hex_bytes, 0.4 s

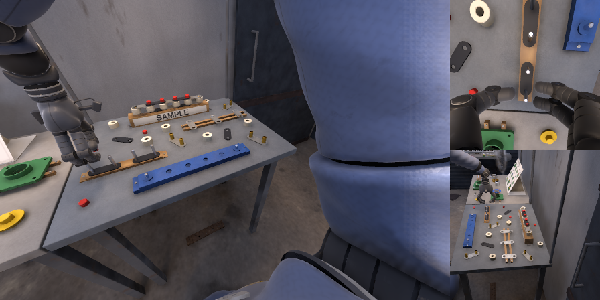R -407 308 348, 0 100 0, 45 0 -89, 31, tips 0 -28 158, 15 26 160, -15 26 160. Base. Camera 384, 0 64 77, 100 0 0

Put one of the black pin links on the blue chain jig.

80C8148E2800800800CBC800800800800800800800800800800800800
